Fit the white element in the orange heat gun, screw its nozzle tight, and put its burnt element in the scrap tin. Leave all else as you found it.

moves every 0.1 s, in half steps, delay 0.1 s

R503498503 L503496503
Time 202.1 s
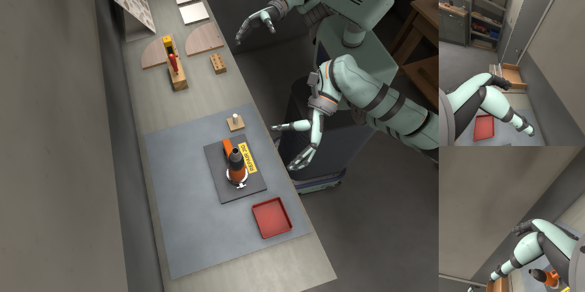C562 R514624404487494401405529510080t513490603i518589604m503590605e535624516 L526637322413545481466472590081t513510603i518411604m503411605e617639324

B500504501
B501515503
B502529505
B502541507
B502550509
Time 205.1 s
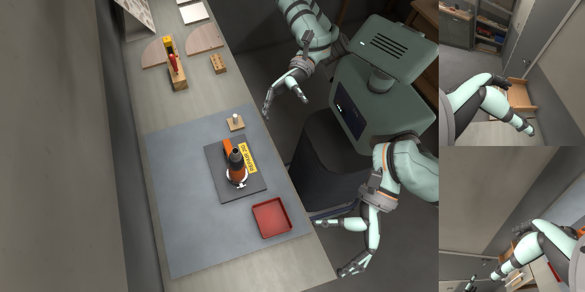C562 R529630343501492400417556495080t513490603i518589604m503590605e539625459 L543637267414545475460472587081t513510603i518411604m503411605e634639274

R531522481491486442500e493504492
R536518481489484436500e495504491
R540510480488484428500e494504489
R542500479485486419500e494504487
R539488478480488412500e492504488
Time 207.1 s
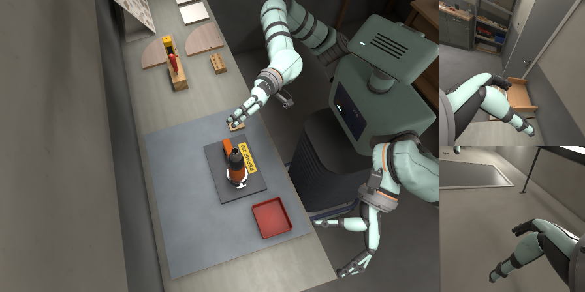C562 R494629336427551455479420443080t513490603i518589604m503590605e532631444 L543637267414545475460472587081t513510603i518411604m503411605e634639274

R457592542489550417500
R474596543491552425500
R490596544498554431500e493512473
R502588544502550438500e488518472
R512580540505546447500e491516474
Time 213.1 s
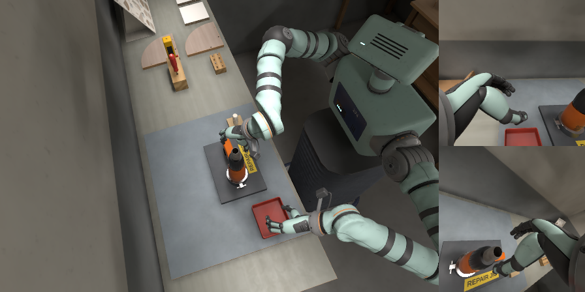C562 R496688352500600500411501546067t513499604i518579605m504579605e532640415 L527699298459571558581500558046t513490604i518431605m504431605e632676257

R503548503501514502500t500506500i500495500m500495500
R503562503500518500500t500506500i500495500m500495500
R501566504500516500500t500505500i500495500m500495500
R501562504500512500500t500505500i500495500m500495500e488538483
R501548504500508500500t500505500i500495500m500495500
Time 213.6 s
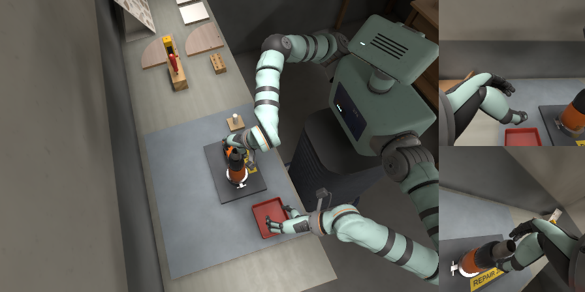C562 R496704352500600500418500558049t513509604i517571605m504571605e530647410 L527699298459571558581500558046t513490604i518431605m504431605e632676257

R503532503t500505500i500495500m500495500
R501516504t500500501i501500500m500495500
R501506504t501512499i500492499m500497499
Rt502527495i499483498m500493499
Rt504538488i499476495m500489497
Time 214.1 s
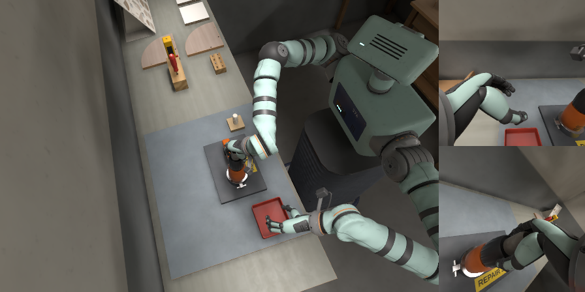C562 R496710352500600500420500559044t512510605i518568605m503567605e529649410 L527699298459571558581500558046t513490604i518431605m504431605e632676257

hold
Rt504537488i499475494m501487497
R499498503500498500500
R499498503500478500500
R501498504500436500500
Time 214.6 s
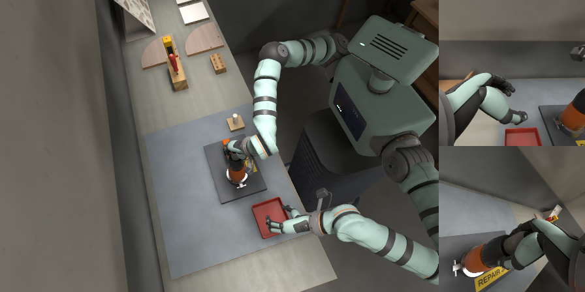C562 R496710352500600501416499554043t513511605i517568605m503566605e528650411 L527699298459571558581500558046t513490604i518431605m504431605e632676257

R501498502497402499500
R500498500497390499500
R500498500498390501500
R502498499500390500500t498537488i500474494
R502496499500390500500
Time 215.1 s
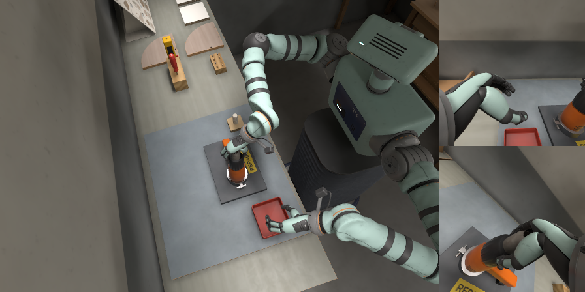C562 R496710352500600501409500459043t514512605i517568605m503566605e516662436 L526699298459571558581500558046t513490604i518431605m504431605e632677257

R503496501497390499500
R503496503497392499500
R501496502497392499500
R501496502498392501500
R503496501498392501500
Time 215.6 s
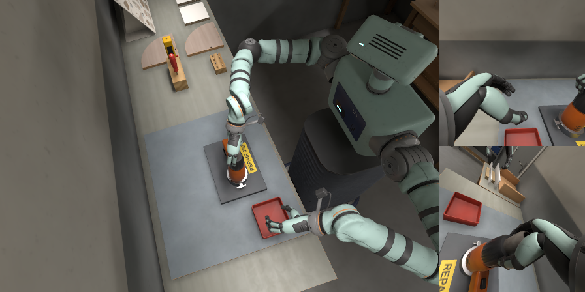C562 R496710352500600500489500401043t511512604i517568605m503567605e513679445 L526699298459571558581500558046t513490604i518431605m504431605e632677257

R501494502500392500500
R503494501500390500500
R503494503500392500500
R503492503500392500500e536482371
R503494503498412501500
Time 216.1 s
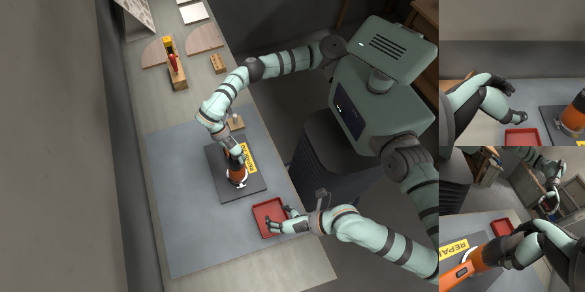C562 R496710352501600500580499440043t511512604i517568605m503567605e517682421 L526699298459571558581500558046t513490604i518431605m504431605e632676257

R503494503499456503500
Rt504536488i500474493
hold
hold
Rt502521496i499485498m500492499
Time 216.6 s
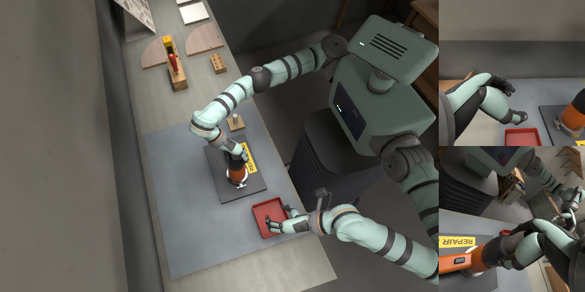C562 R496710352500600500590499456043t511512604i519568606m504567605e520680414 L526699298459571558581500558046t513490604i518431605m504431605e632676257

R504494505500502500500t500502500i499499500m500499500
R504494505500504500500t500499500i499501500m500501500
Rt500499500i499502500m500501500
R503496503500504500500t500499500i500502500m500502500
R503496503500510500500t500498500i500502500m500502500
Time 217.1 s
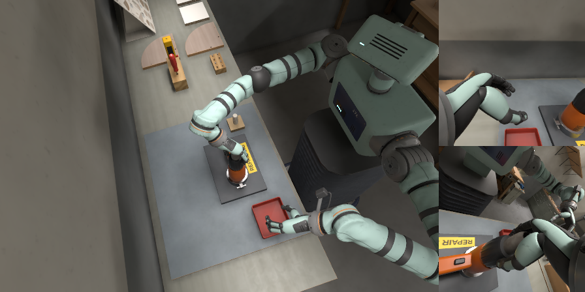C562 R496710352501600500589499454048t511509605i518570606m504569606e519680415 L526699298459571558581500558046t513490604i518431605m504431605e632676257

R503498503502546499500t501493499i500505499m500506499e483534548
R501498504500588500500t501496500i500503500m500503500
R500498506498604501500t502499500i500501500m500501500
R503498508498606501500t501502500i500498500m500499500e484530588
R503498503500608500500t501503500
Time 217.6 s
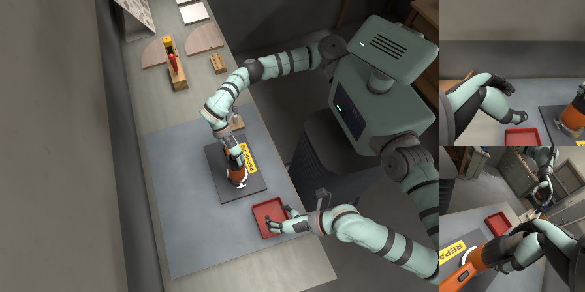C562 R496710352500600501533501405055t512505604i518573605m503573606e514689436 L526699299459571558581500558046t513490604i518431605m504431605e632676257

R503498501500608500500
R503498501498606501500m500499500
R503498501497606499500e499462511
R503498503497606499500
R501498504500606500500
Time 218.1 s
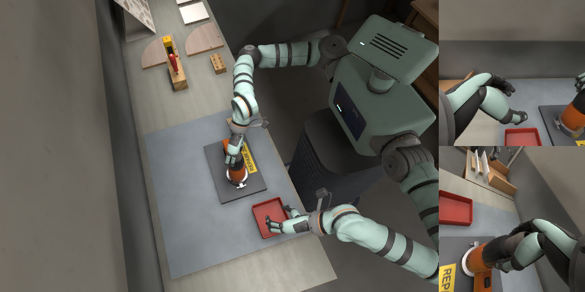C562 R496710352500600500436500423052t513507604i518572605m504572606e513679443 L526699298459571558581500558046t513490604i518431605m504431605e632676257

R501498502500608500500
R503496501500608500500
R503496501500606500500
R501496502500608500500e543422403
R501496504502608499500
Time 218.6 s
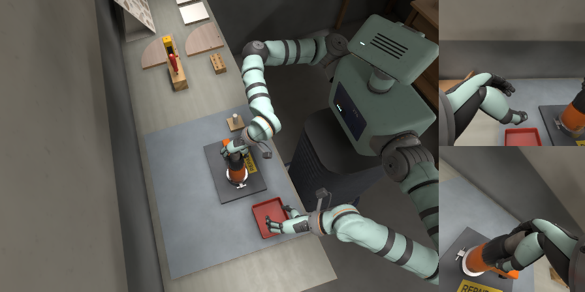C562 R496711352500600500401500515052t513507604i518572605m504572606e519659424 L526699298459571558581500558046t513490604i518431605m504431605e632676257

R503494503503600501500
R503492501501562502500
R503494501498522501500
hold
hold
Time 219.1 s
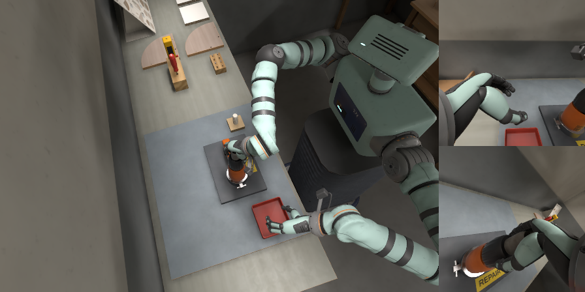C562 R496710352500600500420500560052t513507604i518572605m504572606e527653411 L527699298459571558581500558046t513490604i518431605m504431605e632676257

hold
hold
hold
R503498501
hold
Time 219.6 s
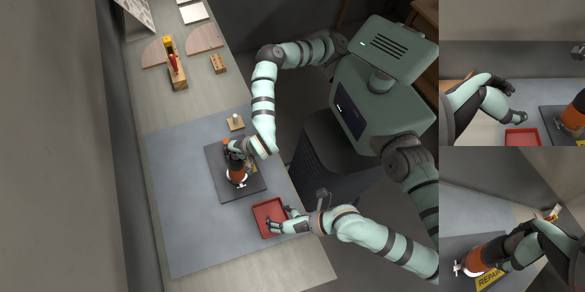C562 R496710352500600500420500560052t513507604i518572605m504572606e527653411 L527699298459571558581500558046t513490604i518431605m504431605e632676257

hold
hold
R503496503500498500500t500505500i500495500m500495500
hold
R501498504500498500500t500505500i500499500m500495500
R503498503500496500500i500498500m500498499
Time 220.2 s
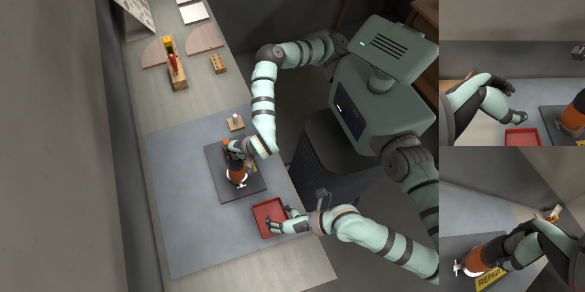C562 R496710352500600500419500559047t513509604i518570605m503568606e527653411 L526699298459571558581500558046t513490604i518431605m504431605e632676257

R503496501500496500500t500512499i500492500m500496499
R503496501500490500500t501520497i499486499m500494499
R503498503500452500500t501522496i499485498m500492498
R503498503500412500500t501523496i499484498m500491498
R501496504499396498500t500522496m501490498
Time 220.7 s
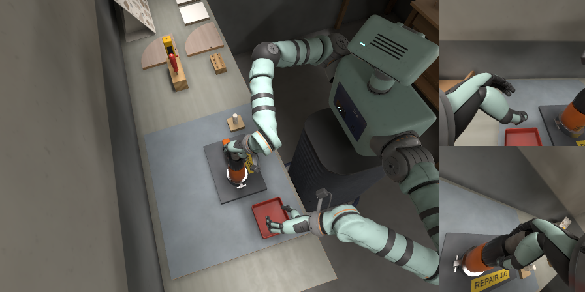C562 R497710352500600501403500525044t514512604i517569606m503568605e522656420 L527699298459571558581500558046t513490604i518431605m504431605e632676257

R501496504497394499500
R503496503498394501500m501491498
R503496501498392501500
R503496501499392498500
R503496503500394500500
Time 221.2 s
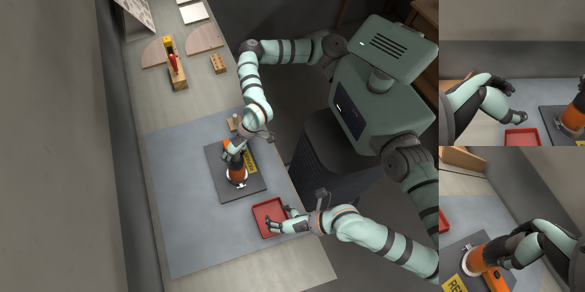C562 R497710352500600501428501430044t512511605i517568606m503568605e513675442 L526699298459571558581500558046t513490604i518431605m504431605e632676257

R501496504498392501500
R501494502498392501500
R503494501500394500500
R503494501500392500500
R503494501498392501500
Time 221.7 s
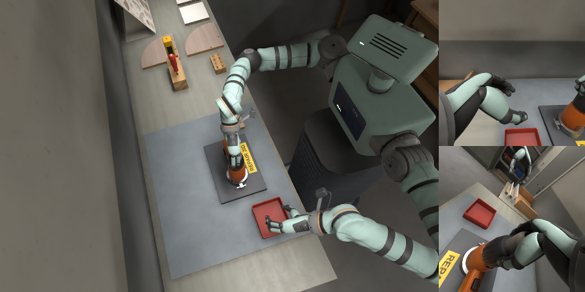C562 R496710352500600500522500403044t513511605i517568606m503568605e513686439 L526699298459571558581500558046t513490604i518431605m504431605e632676257

R503494501498392501500
R503492501500392500500
R504492501501400502500
R504492501499438503500
R505494502501478502500
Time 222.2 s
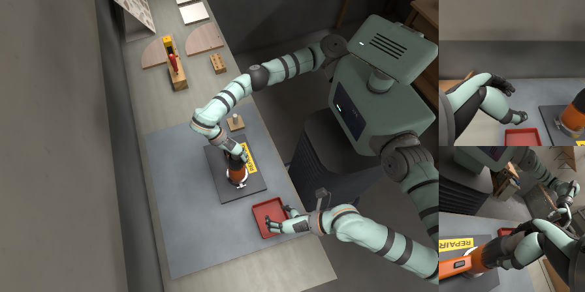C562 R496710352501600499589498455044t515510605i518568606m503567605e519680414 L526699298459571558581500558046t513490604i518431605m504431605e632676257

hold
hold
Rt498518497i500489498m500495499
R505494502501502502500t499506500i500496500m500498500
Rt500499500i500501500m500501500
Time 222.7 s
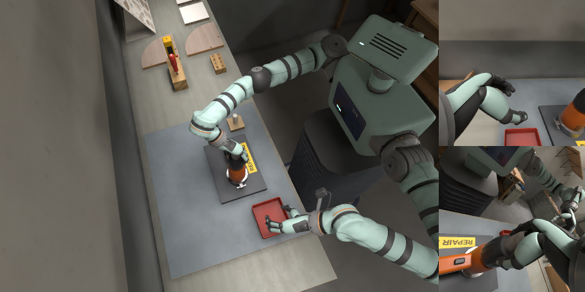C562 R496710352501600500590499456045t514510605i518568606m503567605e520680414 L526699298459571558581500558046t513490604i518431605m504431605e632676257

R503494503500510500500t500499500i500502500
R503496503502548499500t500499500i500502500m500502500e481536549
R503496503503588501500t500499500i500503500m500503500
R500496506501604502500t501499500m500503500
R503498508498606501500i500501500
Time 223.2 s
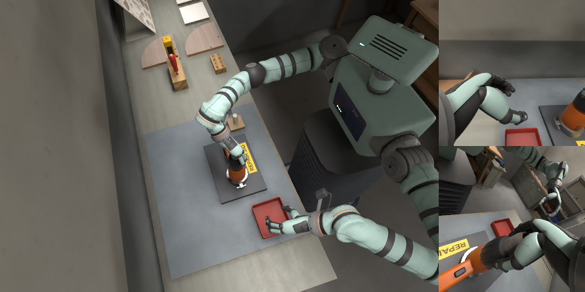C562 R496709351500600501552501414052t514506605i518571606m503570605e514688431 L526699298459571558581500558046t513490604i518431605m504431605e632676257

R504500505498608501500
R503498501498608501500t499500500m500501500e495492554
R503498501497606499500t498501500
R503500501499606498500
R501500502500606500500
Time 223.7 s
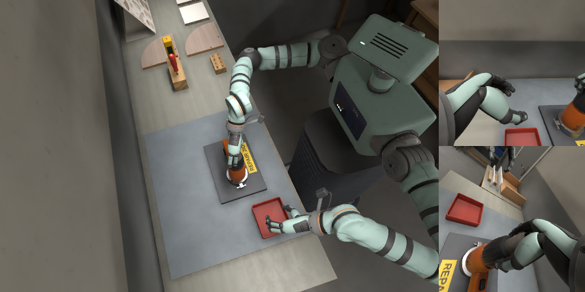C562 R497710352500600501453501412053t513506605i518572606m503572605e513683444 L527699298459571558581500558046t513490604i518431605m504431605e632676257

R501496502500608500500
R501496502500608500500
R503496501500608500500
R503496503500608500500
R501496504501608502500
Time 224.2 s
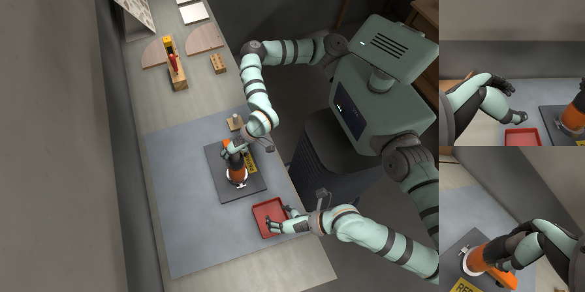C562 R497710352500600500400500495052t513507605i518572606m503572605e517664429 L526699298459571558581500558046t513490604i518431605m504431605e632676257

R501496504503608501500
R503496503502600499500e560448403
R503494501500562500500
R503492501498522501500
hold
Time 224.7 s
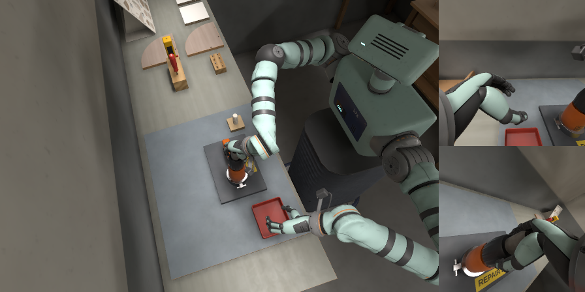C562 R497710351500600500420500560053t513507605i518572606m503572605e527652411 L527699298459571558581500558046t513490604i518431605m504431605e632676257

R502498506500500500500
Rt500502500m500497500
R503496501500498500500t500504500i500496500m500495500
R501496502500496500500m500495500
R501498502t500503500i500501500m501500500
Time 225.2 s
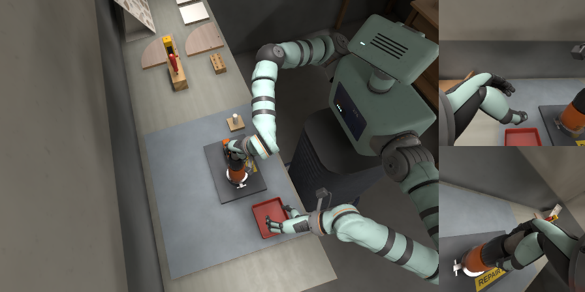C562 R496710352500600500419500559048t513509605i518570606m503569606e527652411 L527699298459571558581500558046t513490604i518431605m504431605e632676257

R503498501500496500500t500500499i500501500m500499500
Rt500508499i500495499m500497499
R503498501500490500500t501516498i499489499m500493499
R503498503500452500500t501521496i499486498m501491498
R503496503499412498500
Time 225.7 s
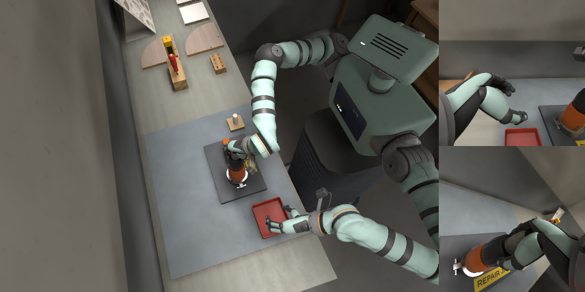C562 R497710352500600501410500544045t513512604i518570605m503569605e525653415 L527699298459571558581500558046t513490604i518431605m504431605e632676257

R501496504499396498500t501521496i500484498m501489498
R501496502498394501500
R503496501498394501500
R503496501499394498500i499486498
R503496501499394498500
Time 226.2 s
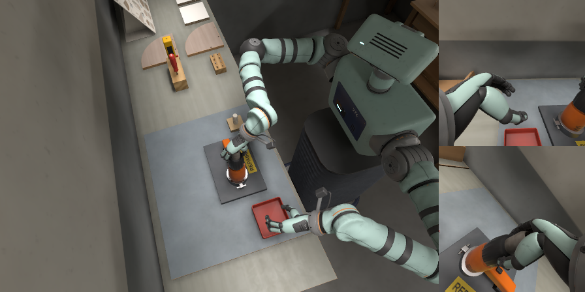C562 R496710352500600500415501447044t512512604i518569605m503568605e514671439 L526699298459571558581500558046t513490604i518431605m504431605e632676257

R503494501498392501500
R503494501498392501500
R503494501500392500500
R504494501498392501500
R504494501498392501500
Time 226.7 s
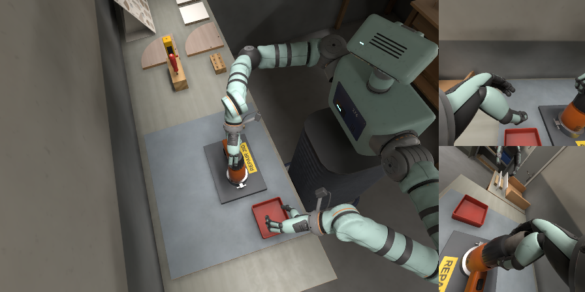C562 R496710352501600500502500400044t512511604i518568605m503568605e513685442 L526699298459571558581500558046t513490604i518431605m504431605e632676257

R504492501498394501500
R504492501501394502500
R505492502501392502500
R505492502499398503500
R505492502499438503500
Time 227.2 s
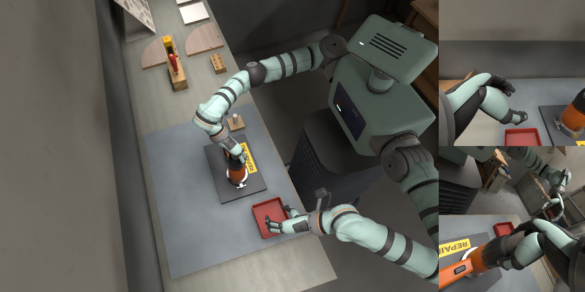C562 R496710352501600499586499448044t513511604i518568605m503567605e518681417 L526699298459571558581500558046t513490604i518431605m504431605e632676257

R505492502501478502500
hold
hold
R506492504501502502500t500518498i500490499m500494499
R506492504501504502500t500506500i500497500m500498500
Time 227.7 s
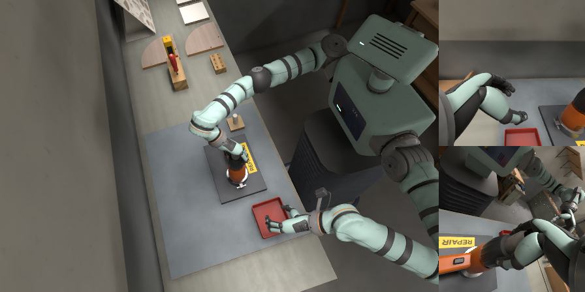C562 R496710351501600499590499456044t514510605i518568605m503567606e520679414 L526699298459571558581500558046t513490604i518431605m504431605e632676257

Rt500499500i500501500m500501500
R504494505502510499500i500502500m500501500
R503496503502548499500t500499500i500502500m500502500e480536547
R502498506501586502500t500499500i500503500m500503500
R501498508500604500500t501499500m500504500
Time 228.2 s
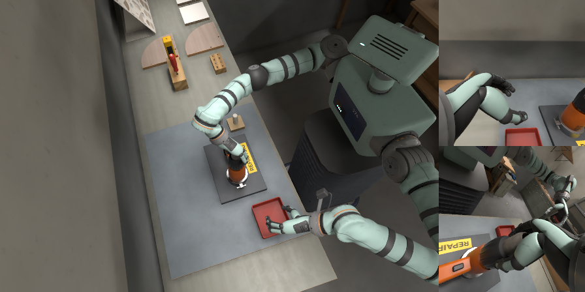C562 R496709351500600501568501427051t513506605i518571605m503569606e515686425 L526700298459571558581500558046t513490604i518431605m504431605e632676257

R502498506498608501500i500501500
R503500503498608501500e491512573
R503498501500608500500t499500500
R503498501500606500500t499501500
R503500501498606501500e498462513
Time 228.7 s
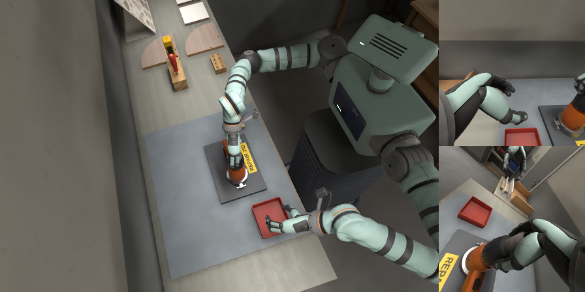C562 R497709352500600501472501404053t513506605i518572605m503572606e513685444 L527699298459571558581500558046t513490604i518431605m504431605e632676257

R501498504497608499500
R501498504499608498500
R503498501500608500500
R503496501501606502500
R503496501500608500500
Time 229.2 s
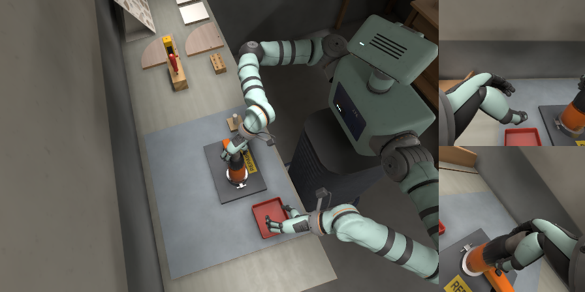C562 R497710352500600500403500474053t513506605i518572605m503572606e515668433 L526699298459571558581500558046t513490604i518431605m504431605e632676257

R501496502500608500500
R501496504502608499500
R503496503503600501500e563444405
R503494503501562502500
hold
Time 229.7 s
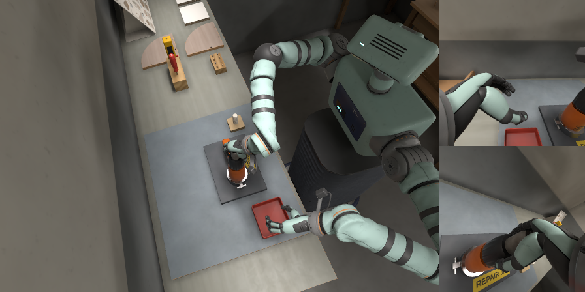C562 R496710351499600500419499558053t513506605i518572605m503572606e527652411 L527699298459571558581500558046t513490604i518431605m504431605e632675257

hold
R501496504500500500500
hold
Rt500502500i500498500m500497500
Rt500504500i500495500m500495500
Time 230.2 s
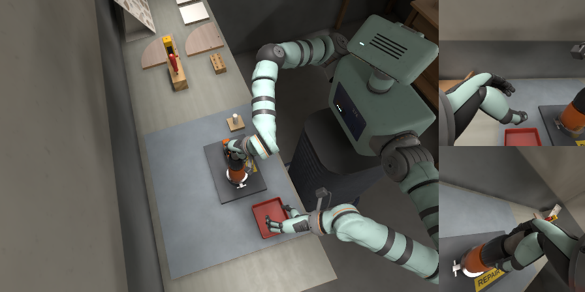C562 R497709352499600500420499560051t513507605i518571605m503570606e528652410 L526699298459571558581500558046t513490604i518431605m504431605e632675257

R501498504500498500500t500504500m500495500
R501498504500496500500t500504500i499500500m500499500
R503498503500496500500t499500500i499500500m501499500
R503498503500496500500t500508499i500495499m501497499
R503498501499490498500t501517498i500488499m500493499
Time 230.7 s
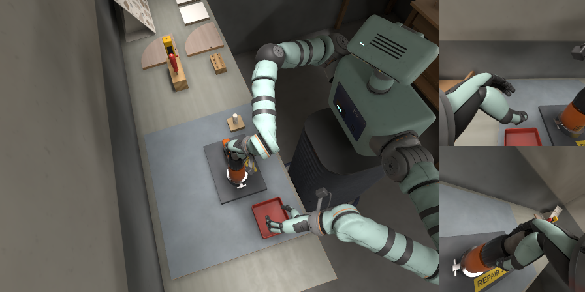C562 R497710352499600501418499557046t513510605i517570605m503569606e527652411 L526699298459571558581500558046t513490604i518431605m504431605e632675257

R503498501499452498500t501522496i500485498m500491498
R501496504497412499500
R501496504497396499500t501521496i500483498m501490498
R503496501498394501500
R503496501498394501500
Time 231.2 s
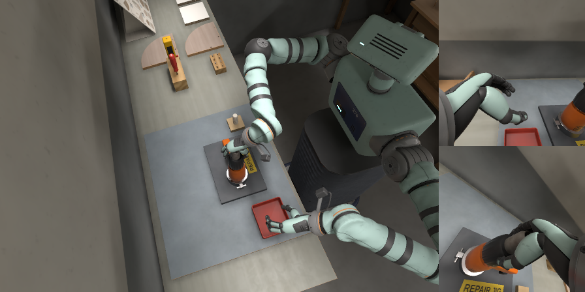C562 R496709352500600500401500484044t512511605i518568605m503568605e517663431 L526699298459571558581500558046t513490604i518431605m504431605e632676257

R503496501500394500500i499485498
R504496501500392500500
R504496501500392500500
R503494501499394498500t503522496
R503494501499394498500
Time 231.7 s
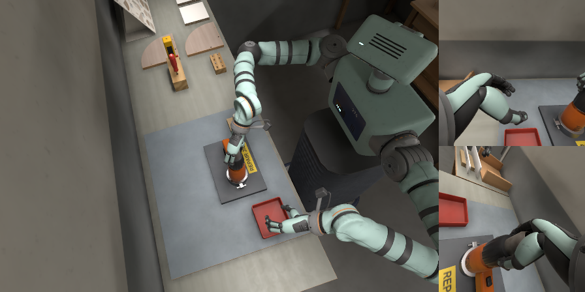C562 R496709352500600500462501408044t512511605i518568605m503567605e513681445 L526699298459571558581500558046t513490604i518431605m504431605e632676257

R504494501498392501500
R504494501498392501500
R505494502499394503500
R505492502501392502500
R505492502501392502500
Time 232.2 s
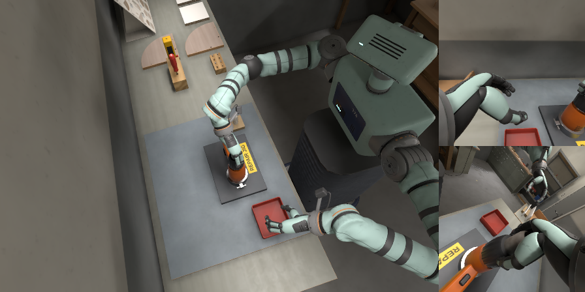C562 R496709352501600500559499420044t513511605i518568605m503567606e514685430 L526699298459571557581500558046t513490604i518431605m504431605e632675257

R505492502499400503500
R505492502501438502500
R505492502501478502500
hold
hold
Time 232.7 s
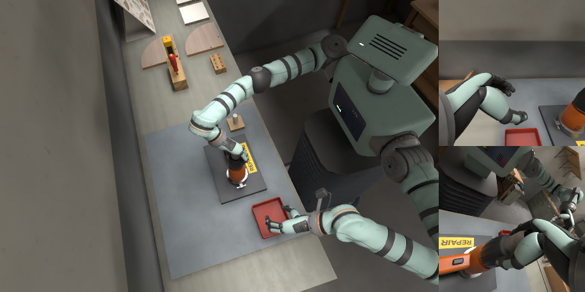C562 R496709351501600499590498457044t515510605i518567606m503566606e520679413 L526699298459571558581500558046t513490604i518431605m504431605e632675258

Rt500518497i500490498m500495498
R504494505503502501500t500506500i500496500m500498500
R504494505503504501500t500499500i500501500m500501500
R504494505501512502500t500499500i500501500m500501500
R504494505500548500500t500499500i500502500m500502500
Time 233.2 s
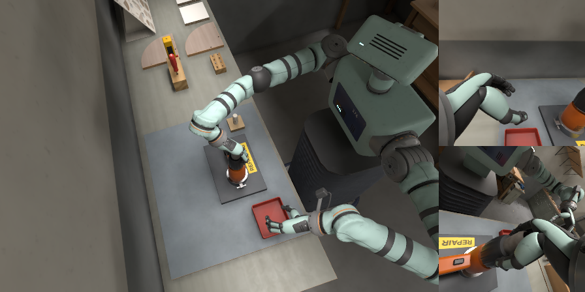C562 R496709351500600500588500452048t514508605i518569606m503567606e519680415 L526699298459571558581500558046t513490604i518431605m504431605e632675258

R502496506500586500500t500499500i500502500m500503500
R502498506500604500500t501498500i500503500m500504500
R502500506500608500500t501499500m500504500
R503500503498608501500t499500500m500502500e490504577
R503500501498608501500
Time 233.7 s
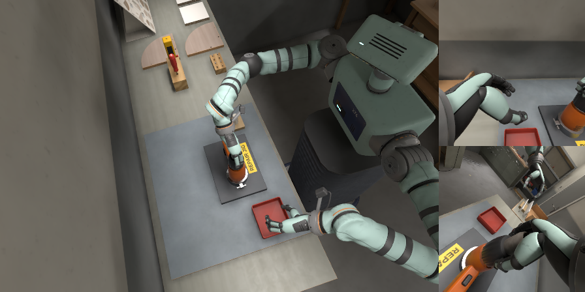C562 R496709352500600501513501401053t514506605i518572606m503572606e513685441 L526699299459571558581500558046t513490604i518431605m504431605e632676258

R503498501498606501500
R503498503499606498500t499501500
R503498503499606498500e504448486
R501496502500608500500
R501496502500608500500
